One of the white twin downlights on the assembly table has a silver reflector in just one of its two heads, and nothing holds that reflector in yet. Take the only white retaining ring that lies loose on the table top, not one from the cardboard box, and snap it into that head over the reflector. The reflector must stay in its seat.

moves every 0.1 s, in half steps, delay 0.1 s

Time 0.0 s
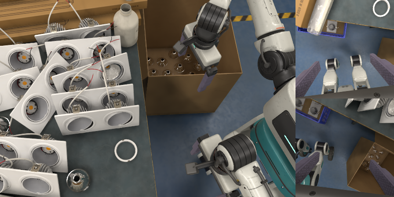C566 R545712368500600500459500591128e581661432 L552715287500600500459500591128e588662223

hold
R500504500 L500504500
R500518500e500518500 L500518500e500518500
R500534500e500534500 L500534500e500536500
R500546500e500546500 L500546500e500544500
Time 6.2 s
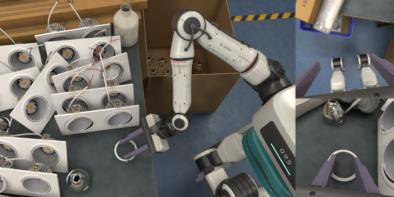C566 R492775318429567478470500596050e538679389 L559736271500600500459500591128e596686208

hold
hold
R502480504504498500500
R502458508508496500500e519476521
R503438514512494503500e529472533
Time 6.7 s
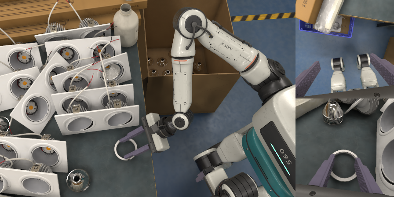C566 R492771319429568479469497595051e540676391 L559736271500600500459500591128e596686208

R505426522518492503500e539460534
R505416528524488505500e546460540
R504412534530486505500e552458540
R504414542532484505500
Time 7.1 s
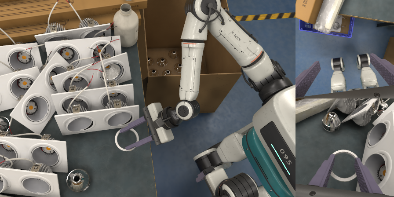C566 R493753325429568484461480590051e550668400 L559736271500600500459500591128e596686208

R502420550534484506500
R499426560534484506500
R497434570536484504500
R496444582536486504500
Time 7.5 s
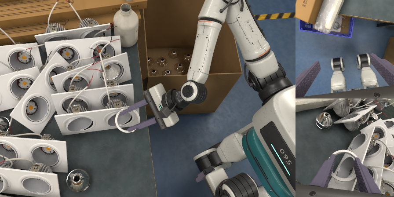C566 R494736338428569492451458576048e565660409 L559736271500600500459500591128e596686208

R496452590536486504500
R496464598536486504500e562512553
R493476604536486504500e562518551
R493490604536486504500
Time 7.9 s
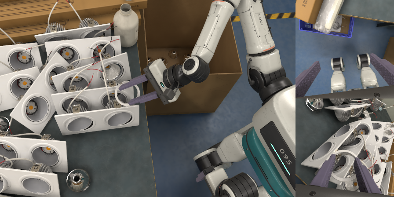C566 R493728359427568501445439557048e579664421 L559736271500600500459500591128e596686208

R493502600536486504500
R494516592536484504500
R494528584536482502500e548482502
R497542574536482500500e537448474
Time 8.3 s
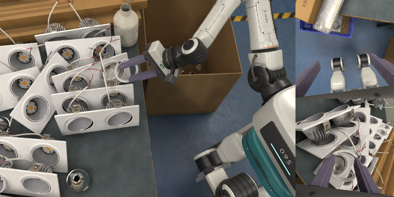C566 R492731379425565508440426531048e590666427 L559736271500600500459500591128e596686208

R499552562534482500500e518448465
R500558552530480497500e501466472
R500558546526482495500e489482481
R500546534520486495500e484492489
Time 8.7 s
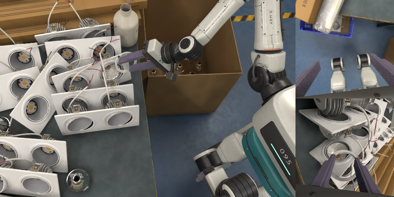C566 R491743391424564512436423505048e592658421 L559736271500600500459500591128e596686208

R499532522514490497500e488496495
R499516512
R500506504502498498500
hold
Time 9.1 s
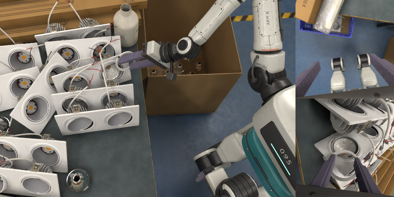C566 R491748394425565512435424496048e590658420 L559736271500600500459500591128e596686208

R500498500
hold
hold
R488510493500502500500
R477520485e458516500
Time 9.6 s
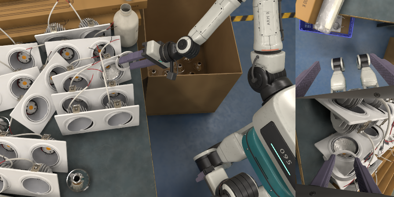C566 R491748394425565513434425496048e588658420 L559736271500600500459500591128e596686208

R469530479e443510487
R465532476500502502507e435506477
R465532476e439516483
R467530482498500500509e449518488
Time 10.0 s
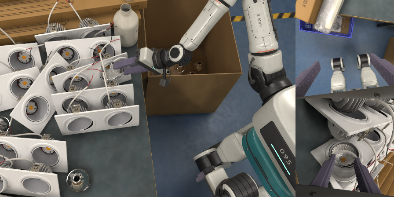C566 R485753390425565514435424497048e578660418 L559736271500600500459500591128e596686208

R473524487e462516492
R480518491
R488510499
R494504506
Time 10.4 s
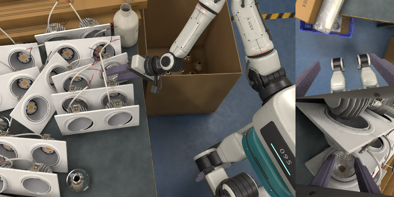C566 R479759386425565513434425498049e569664416 L559736271500600500459500591128e596686208

R498506506
R498510508
R498514510
R500510508500500500500
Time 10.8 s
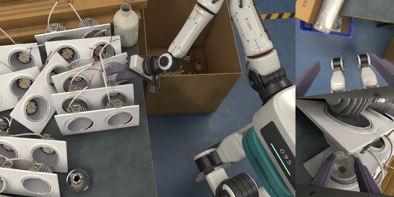C566 R478760388425564513435424497049e568666417 L559736271500600500459500591128e596686208

R500512508
hold
hold
hold
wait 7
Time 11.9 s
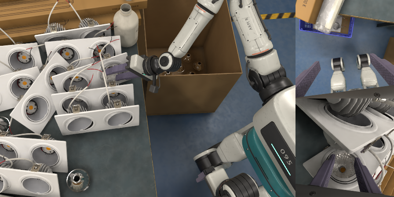C566 R478760388424564513436424497049e568666417 L559736271500600500459500591128e596686208

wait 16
R497518516
R497524522
R495530528
R495536532
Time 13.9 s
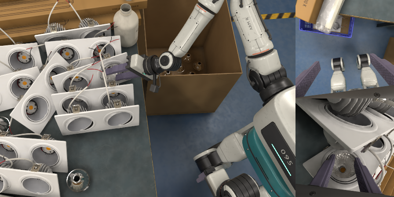C566 R478760388423563512436423497049e569667419 L560736271500600500459500591128e596686208

R494540536
R494542538
R494544540
hold
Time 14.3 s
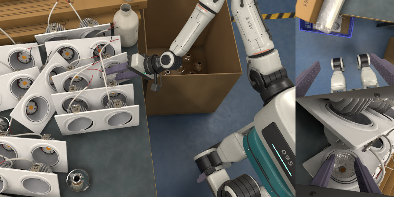C566 R477760389422562510438422496049e570669420 L560736271500600500459499591128e596686208

hold
hold
hold
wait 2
R497532526
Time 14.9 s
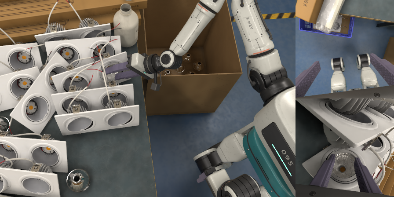C566 R477760389422562510438422497049e570669420 L560736271500600500459499591128e596686208

R497522518
R500510510e483476469
R500502502e484464459
R502498498e487472467
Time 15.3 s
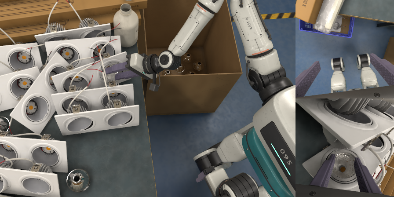C566 R477760389424564512435424498049e569664416 L559736271500600500459500591128e596686208

R504496494
hold
hold
hold
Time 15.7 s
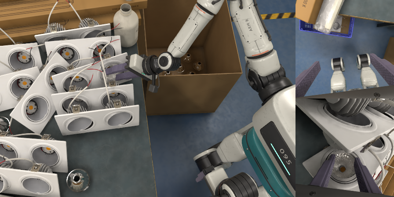C566 R478760388425565513435424498049e568662414 L559736271500600500459500591128e596686208

hold
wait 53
R500498502
R498500504502500502490
R498500504502500502490
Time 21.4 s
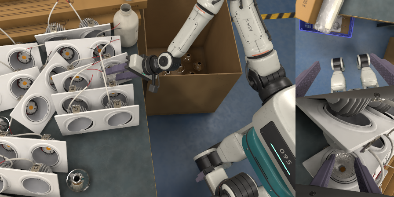C566 R478760388425565513434424498049e568663414 L559736271500600500459500591128e596686208

R498498502502500500490
hold
R502502500500500500495
hold
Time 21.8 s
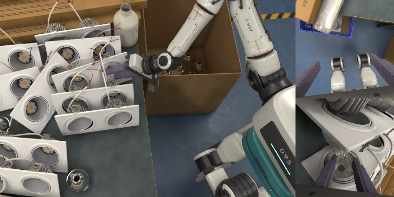C566 R477760389425564514435424497039e568662413 L559736271500600500459500591128e596686208

hold
hold
hold
hold
R510494494
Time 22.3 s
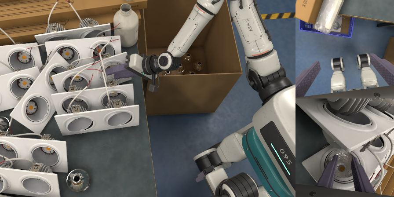C566 R477760389425564513435424497034e568663414 L559736271500600500459500591128e596686208

R520484491
R534470504
R543460520500500500508
R551454528
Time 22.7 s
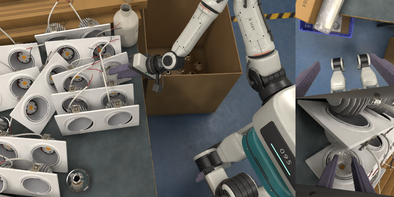C566 R483755389424564513435424497034e576657413 L559736271500600500459500591128e596686208

R555452531500500500537
R557448529e596464494
R559448525500502498540e599470490
R549458518500502498535e584486498
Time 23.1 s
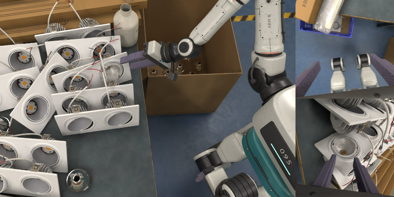C566 R495744395424564513435424497066e597648412 L559736271500600500459500591128e596686208

R532474511500500500500e560504511
R514490505e530508509
Re506504502
R500500500
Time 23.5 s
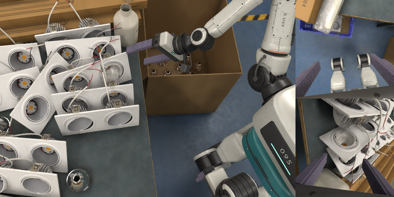C566 R501739397424564513435424498090e605649414 L559736271500600500459500591128e596686208

hold
hold
hold
hold
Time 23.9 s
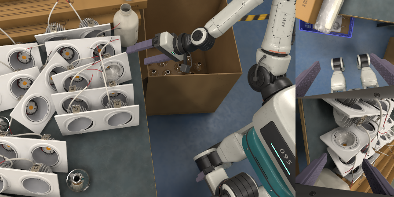C566 R501739397424564513435424498090e605649414 L559736271500600500459500591128e596686208

hold
hold
hold
hold
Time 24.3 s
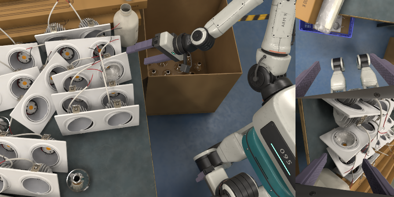C566 R501739397424564513435424498090e605649414 L559736271500600500459500591128e596686208

done
